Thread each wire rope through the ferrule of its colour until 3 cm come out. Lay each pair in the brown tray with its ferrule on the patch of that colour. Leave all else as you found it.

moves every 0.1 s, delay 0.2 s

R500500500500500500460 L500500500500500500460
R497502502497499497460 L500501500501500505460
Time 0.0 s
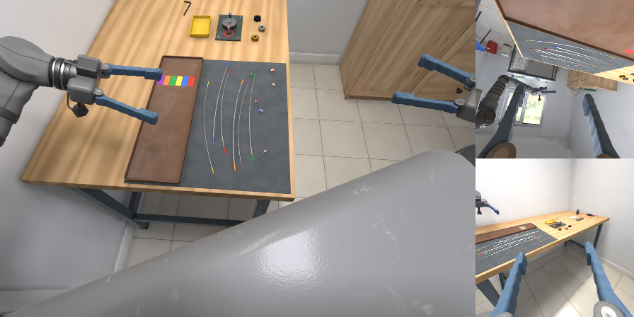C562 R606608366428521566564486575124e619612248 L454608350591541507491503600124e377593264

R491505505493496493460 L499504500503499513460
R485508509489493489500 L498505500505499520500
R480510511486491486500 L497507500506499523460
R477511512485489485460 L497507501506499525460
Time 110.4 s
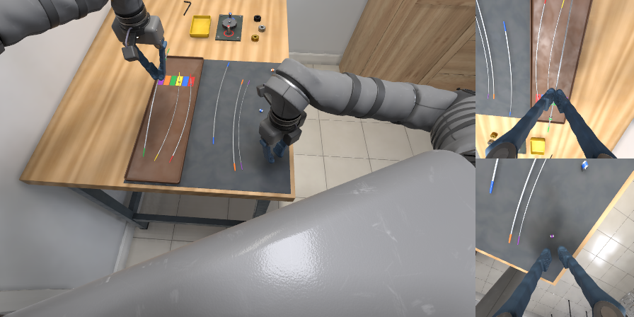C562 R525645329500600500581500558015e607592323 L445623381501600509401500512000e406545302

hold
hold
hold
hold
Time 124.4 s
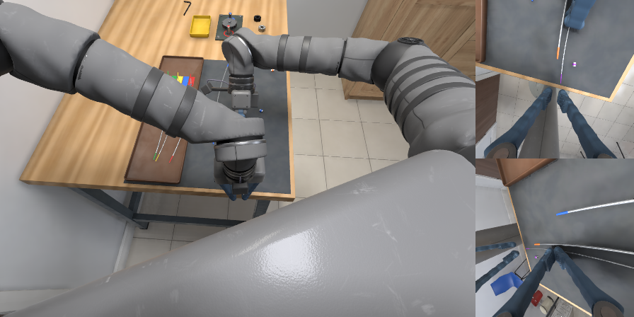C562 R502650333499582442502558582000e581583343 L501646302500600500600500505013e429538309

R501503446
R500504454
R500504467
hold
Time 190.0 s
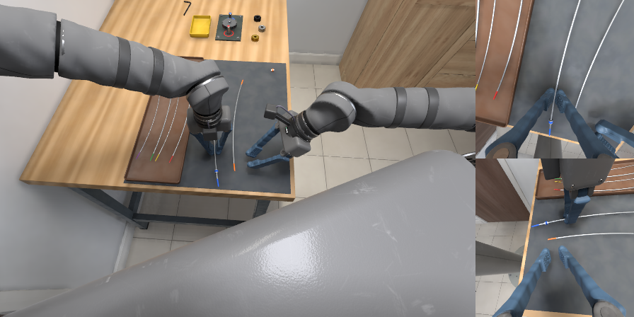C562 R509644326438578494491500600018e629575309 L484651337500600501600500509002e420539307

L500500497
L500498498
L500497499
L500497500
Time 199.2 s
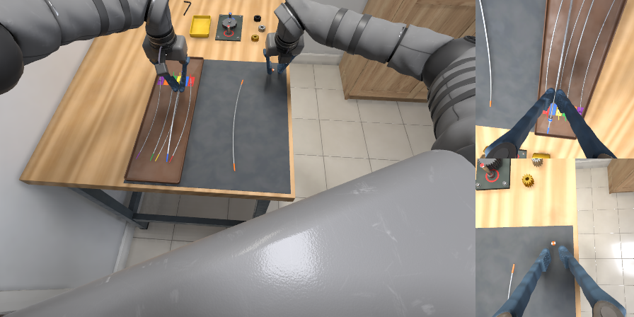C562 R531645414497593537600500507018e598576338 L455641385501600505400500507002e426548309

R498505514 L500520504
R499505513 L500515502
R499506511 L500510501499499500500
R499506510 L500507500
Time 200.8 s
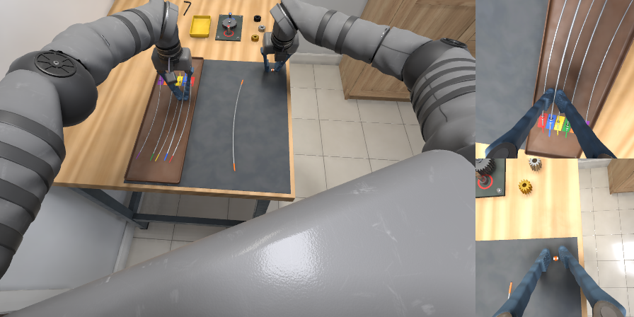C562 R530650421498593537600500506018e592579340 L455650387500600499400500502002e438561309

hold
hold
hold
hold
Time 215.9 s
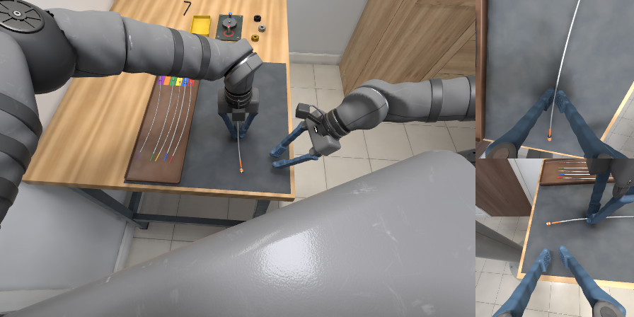C562 R525644326438578492486500599018e636557304 L500651351500600501600500503002e439545310

L500501500
hold
hold
L500500500
hold
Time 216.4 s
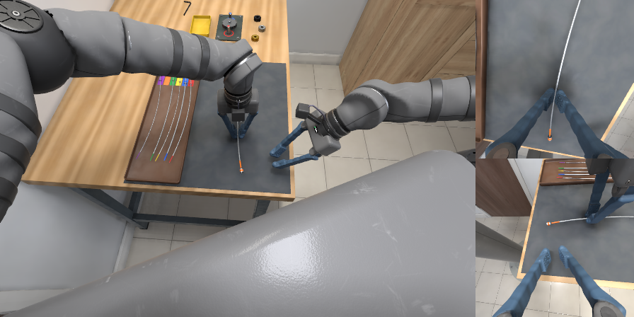C562 R525644326438578492486500599018e636557304 L500651351500600501600500503002e439546310

hold
L500500499
L500500498
L500500497
L500500496
L501500495
L501500494
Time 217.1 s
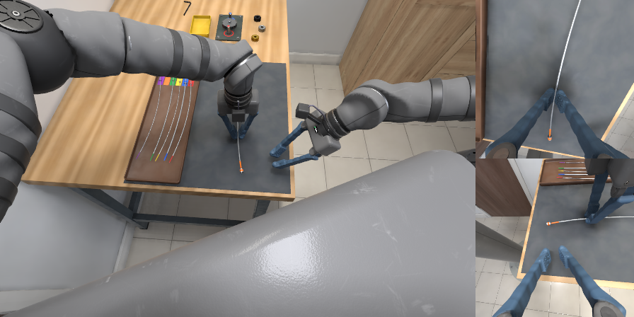C562 R525644326438578492486500599018e636557304 L500651350500600501600500503002e439545310

L501500493
L501500491
L502500488
L502500485
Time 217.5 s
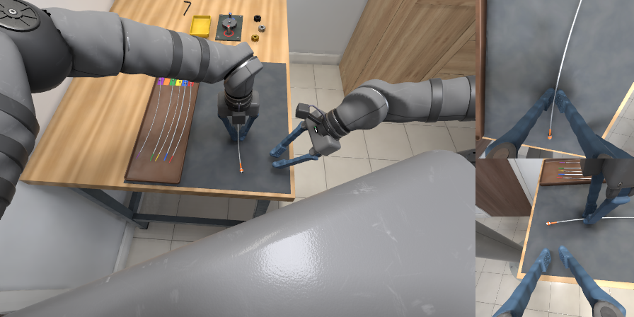C562 R525644326438578492486500599018e636557304 L500651348500600501600500503002e438545310

L502500481
L502500478
L503501475
L503501475
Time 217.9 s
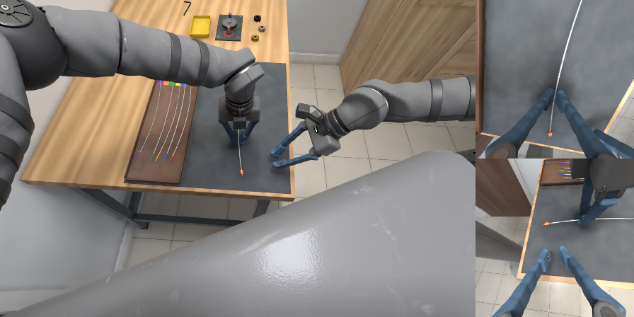C562 R525644326438578492486500599018e636557304 L501651343500600501600500503002e437543310

L502500480499500500500
L501500487
L500498493
L500497497
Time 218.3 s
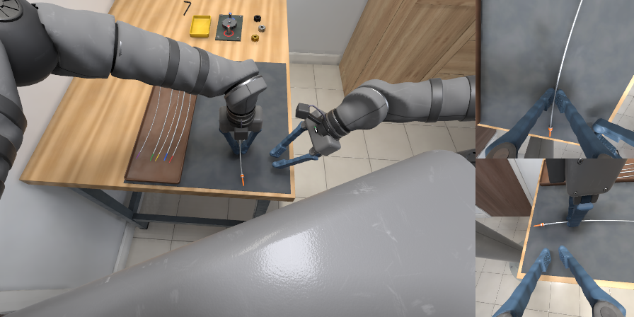C562 R525644326438578492486500599018e636557304 L502651336500600501600500503002e436542310

hold
hold
hold
hold
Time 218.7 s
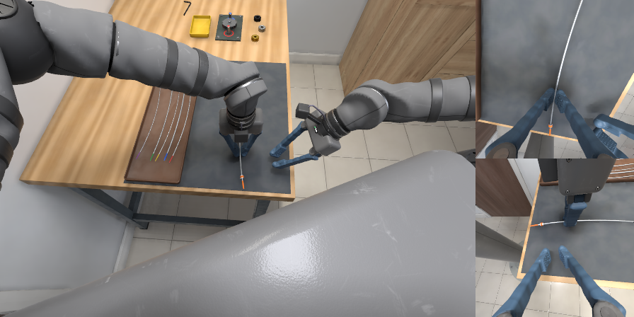C562 R525644326438578492486500599018e636557304 L502650335500600500600500503002e436541310

hold
hold
hold
hold
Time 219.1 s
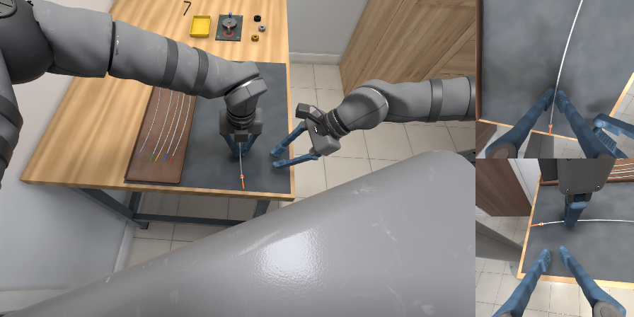C562 R525644326438578492486500599018e636557304 L502650335500600500600500503002e436541310

hold
hold
L500501500
L500502500
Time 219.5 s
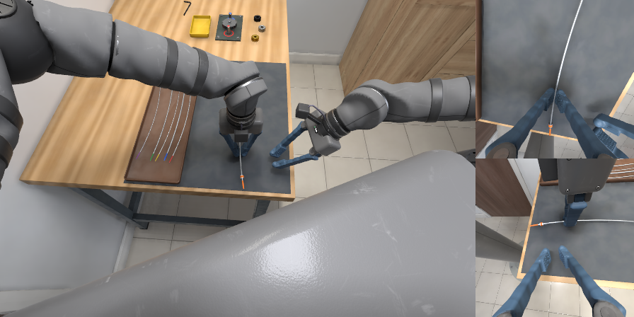C562 R525644326438578492486500599018e636557304 L502650335500600500600500503002e436541310

L500502499
hold
L501501497
L501501495
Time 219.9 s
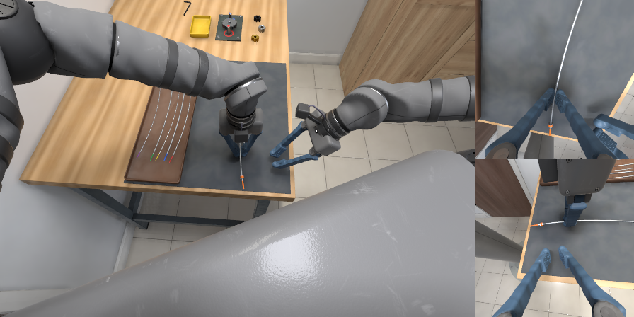C562 R525644326438578492486500599018e636557304 L502651335500600500600500503002e436541310

L501500493
L501500493
L500500493
L500500493
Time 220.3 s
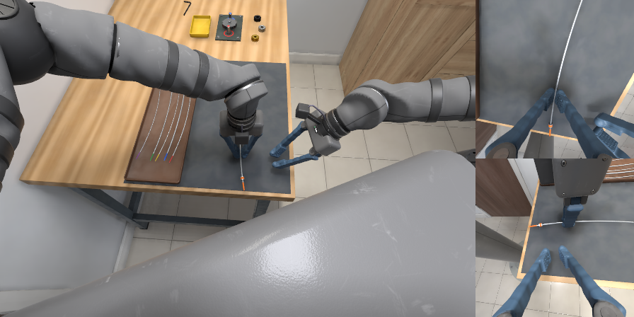C562 R525644326438578492486500599018e636557304 L502651334500600500600500503002e436541310

L500500494
L500500495
L501498497
L500497498
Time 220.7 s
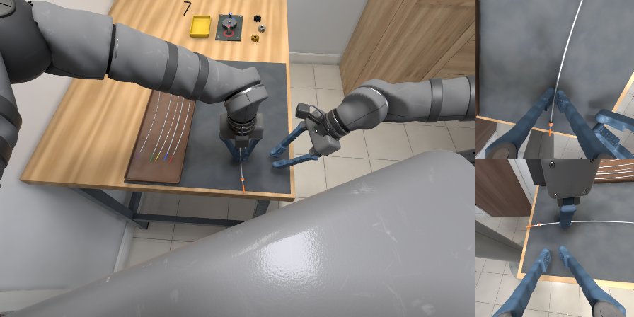C562 R525644325438578492486500599018e636557304 L502651331500600500600500503002e435541310

hold
hold
hold
hold
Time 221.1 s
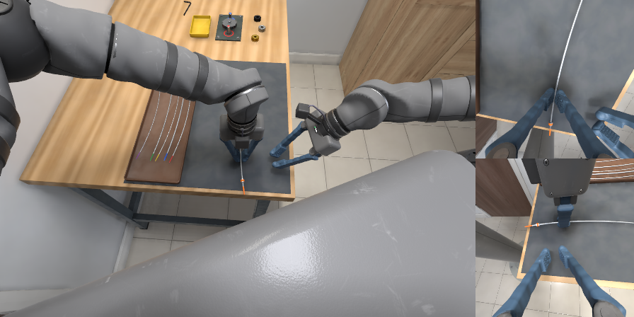C562 R525644326438578492486500599018e636557304 L502650331500600500600500503002e435540309

hold
hold
hold
hold
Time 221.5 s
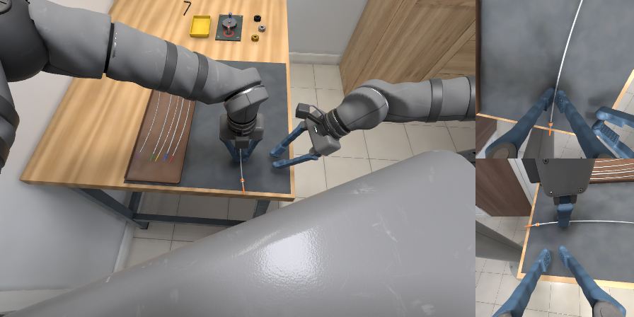C562 R525644326438578492486500599018e636557304 L502650331500600500600500503002e435540309

hold
hold
L500501500
L500503500
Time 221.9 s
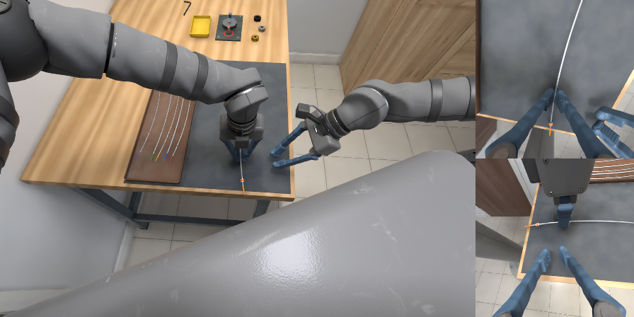C562 R525644326438578492486500599018e636557304 L502650331500600500600500503002e435540309

hold
L501502499
L501501497
L501500493
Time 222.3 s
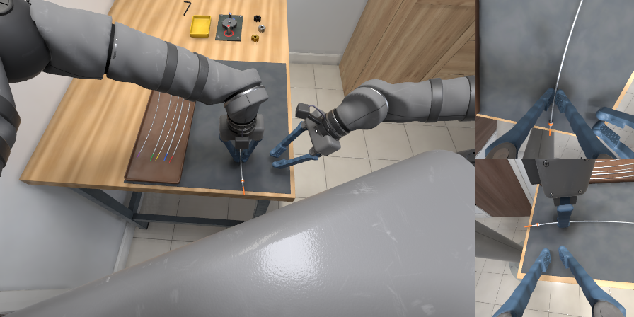C562 R525644326438578492486500599018e636557304 L502651331500600500600500503002e435541310

L501500491
L501500491
L500498493
L500497496
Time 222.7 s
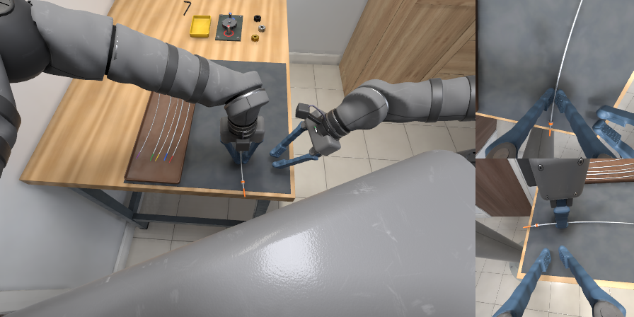C562 R525644325438578492486500599018e636557304 L503651329500600500600500503002e435540309

hold
hold
hold
hold
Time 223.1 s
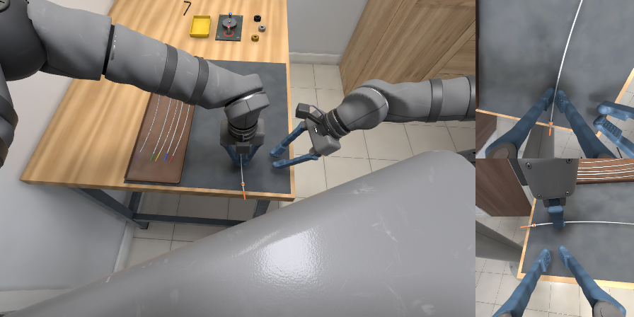C562 R525644326438578492486500599018e636557304 L503650328500600500600500503002e435540309

hold
hold
hold
hold
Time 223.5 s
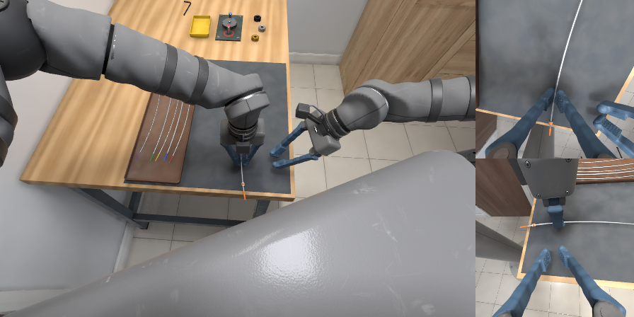C562 R525644326438578492486500599018e636557304 L503650328500600500600500503002e435540309

hold
hold
hold
L500501500
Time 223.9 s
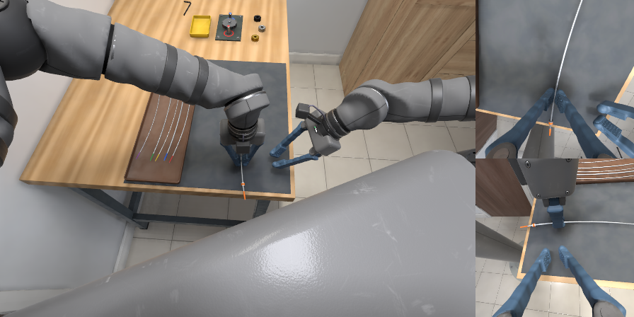C562 R525644326438578492486500599018e636557304 L503650328500600500600500503002e435540309

hold
L500502499
L500501498
L501501496
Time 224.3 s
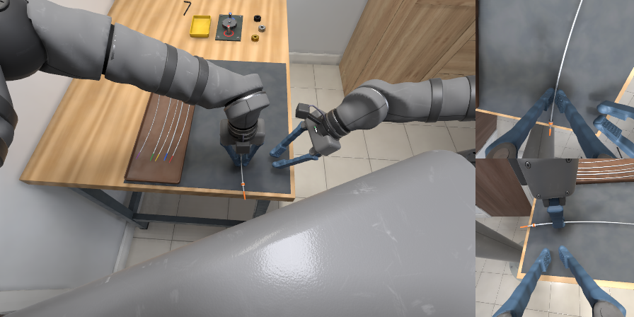C562 R525644326438578492486500599018e636557304 L503651328500600500600500503002e435540309

L501500495
L501500494
hold
hold
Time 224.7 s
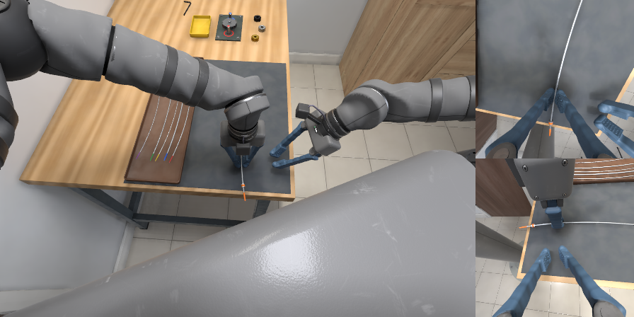C562 R525644326438578492486500599018e636557304 L503651326500600500600500503002e435540309

L500498499
hold
L500497500
hold
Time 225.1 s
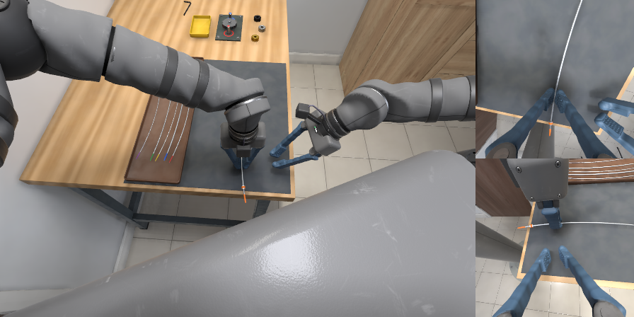C562 R525644326438578492486500599018e636557304 L503651326500600500600500503002e435539309

L500499500
hold
hold
hold
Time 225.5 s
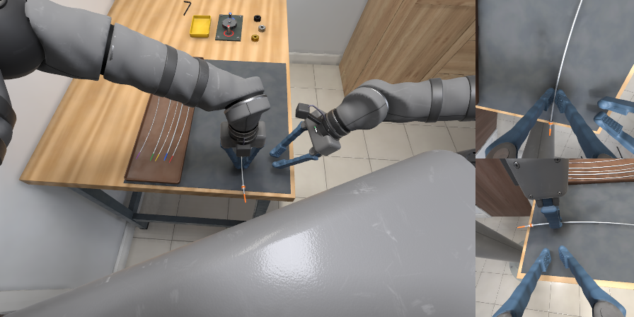C562 R525644326438578492486500599018e636557304 L503650326500600500600500503002e435539309

hold
hold
hold
hold
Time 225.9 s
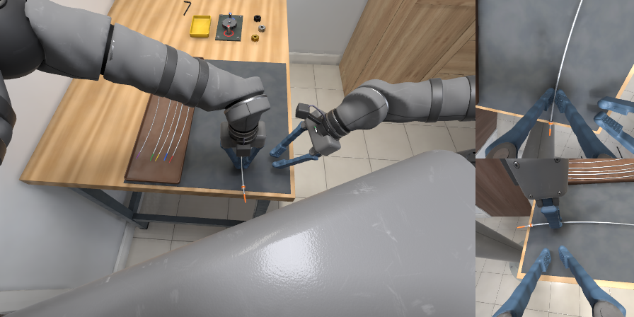C562 R525644326438578492486500599018e636557304 L503650326500600500600500503002e435539309

L500500501
L499500506
L498500511
L498501516
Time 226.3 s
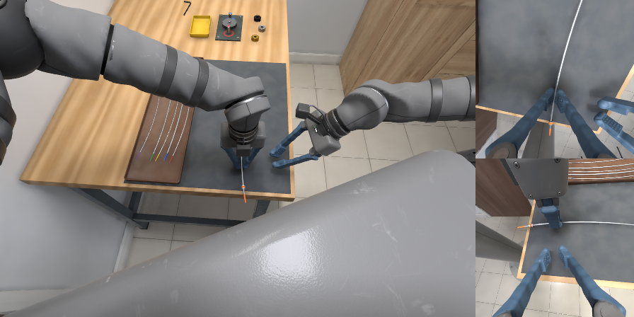C562 R525644326438578492486500599018e636557304 L503650326500600500600500503002e435539309

L498501518
L498502514
L499502508
hold
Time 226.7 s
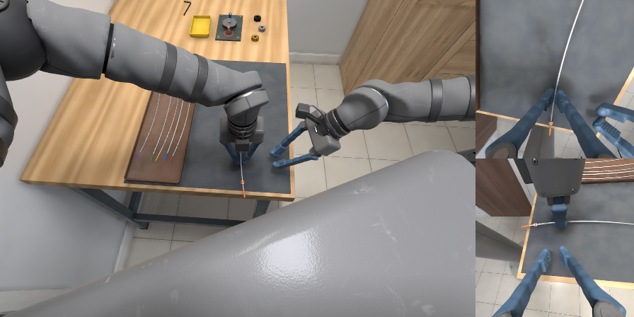C562 R525644326438578492486500599018e636557304 L502650331500600500600500503002e435540309

L500502500
hold
hold
hold
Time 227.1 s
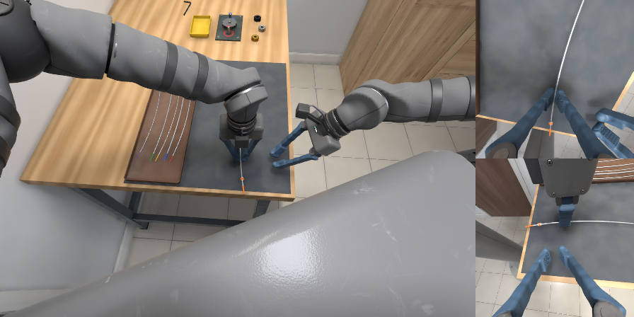C562 R525644326438578492486500599018e636557304 L502651332500600500600500503002e435541310

hold
hold
L500500500501500500500
hold
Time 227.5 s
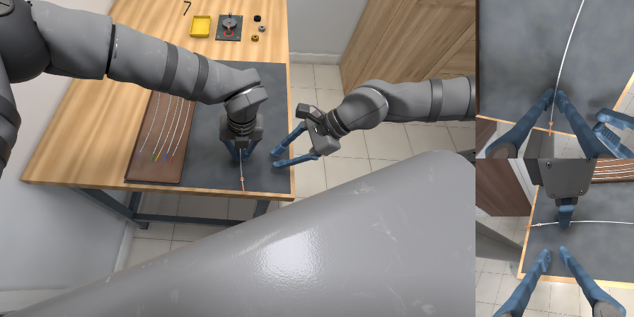C562 R525644326438578492486500599018e636557304 L502651331500600500600500503002e435541310

hold
L500500498
L500500496
L501500495
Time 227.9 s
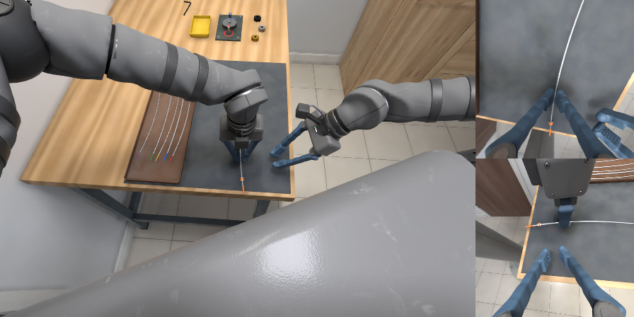C562 R525644326438578492486500599018e636557304 L502651331500600501600500503002e435540310

L501500495
L501500496
hold
L500498499
